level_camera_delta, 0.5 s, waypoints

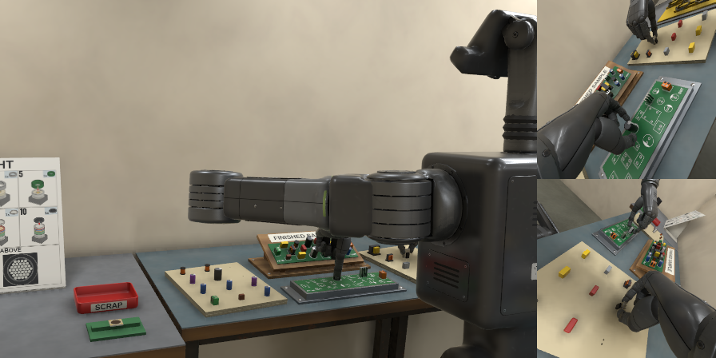R 400 464 1514, 0 100 0, -86 0 -51, 5, tips 15 31 124, 16 59 125, 7 44 71, -10 40 62, -21 40 56. L 187 456 1295, 1 100 5, -9 5 -100, 14, tips 15 -26 124, 15 -68 125, 6 -43 72, -10 -41 63, -22 -40 56. Camera 1301, 1 19 98, 100 -6 0

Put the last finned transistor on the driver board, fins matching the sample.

R501473500500501501495t502516495i502484494m500500494r500501494l500501496 L500466500500500500499t500500500i500501500m500500503r500501502l501500502
